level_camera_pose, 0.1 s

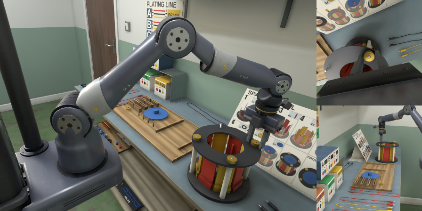R 360 416 572, 0 100 1, 57 0 -82, 36. Base. Camera 605, 2 45 89, 100 -4 0
R590604393500600501557500418036 B500500500

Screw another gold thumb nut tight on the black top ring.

R590604393500600500585500448036
